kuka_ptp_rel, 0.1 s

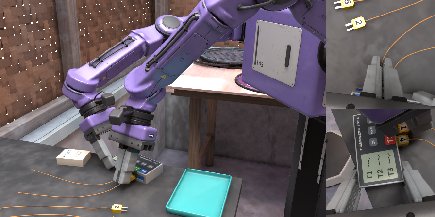R joints 92 0 55 38 6 -92 103, 568 35 21, -36 50 -79, 81 59 0, 64. L joints 127 2 28 93 95 53 91, 582 137 27, 34 25 -91, 59 -81 0, 6. Torso joints 672. Camera 684 780 437, -27 -89 -36, -96 30 0

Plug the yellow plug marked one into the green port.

R: PTP_REL {A1 -0.05, A2 -0.07, A3 -0.02, A4 -0.17, A5 0.02, A6 0.12, A7 0.08}
R: GRIP(51.9)
L: PTP_REL {A1 0.14, A2 -0.19, A3 0.12, A4 0.35, A5 -0.08, A6 0.00, A7 0.47}
L: GRIP(8.0)
